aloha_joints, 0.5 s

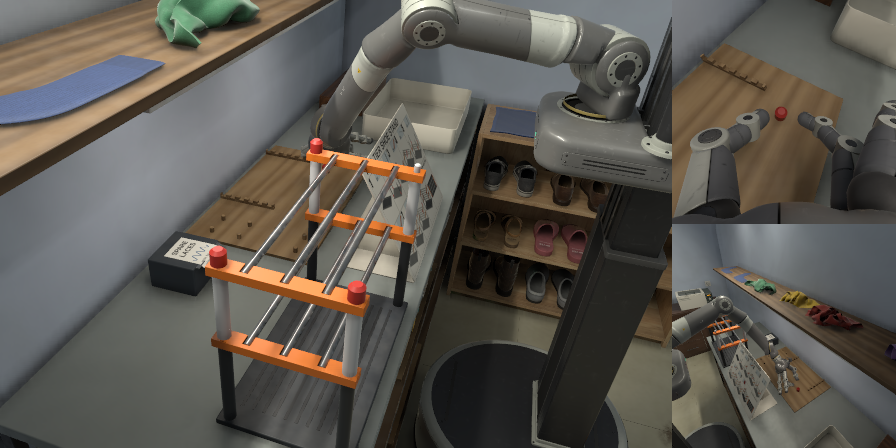R joints -24 74 -30 88 137 -32 47, 696 -176 85, 24 -72 -65, -92 -38 8, 38, tips 0 -32 175, 30 123 158, 0 29 178, -30 125 157. Torso joints 912. Base. Camera 262 1267 820, 22 -81 -54, -95 -30 5
[-0.427, 1.284, -0.519, 1.535, 2.393, -0.562, 0.817, 0.25, 0.000, -0.032, 0.175, 0.030, 0.123, 0.158, 0.000, 0.029, 0.178, -0.030, 0.125, 0.157, 0.912, 0.000, 0.000, 0.000]

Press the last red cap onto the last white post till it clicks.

[-0.403, 1.335, -0.514, 1.486, 2.388, -0.556, 0.825, 0.25, 0.000, -0.032, 0.175, 0.030, 0.126, 0.156, 0.000, 0.029, 0.178, -0.030, 0.125, 0.156, 0.912, 0.000, 0.000, 0.000]
